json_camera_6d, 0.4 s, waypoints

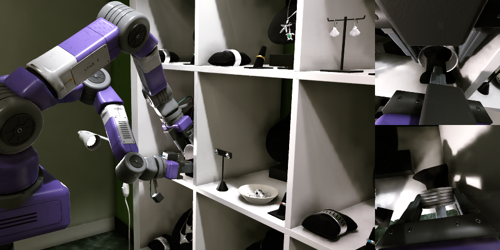R 22 85 1242, 49 81 32, 58 -4 -81, 73. L 21 133 1242, 80 6 60, 58 15 -80, 0. Camera 391, 1 -98 -18
{"right": {"position": [0.022, 0.085, 1.242], "rotation": [0.646, -0.587, 0.487, 0.581, -0.036, -0.813], "gripper": 0.073}, "left": {"position": [0.021, 0.133, 1.242], "rotation": [0.138, -0.986, -0.088, 0.585, 0.153, -0.797], "gripper": 0.000}}

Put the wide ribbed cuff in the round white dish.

{"right": {"position": [0.018, 0.080, 1.238], "rotation": [0.647, -0.587, 0.487, 0.580, -0.036, -0.814], "gripper": 0.063}, "left": {"position": [0.020, 0.138, 1.243], "rotation": [0.154, -0.985, -0.078, 0.583, 0.154, -0.797], "gripper": 0.001}}
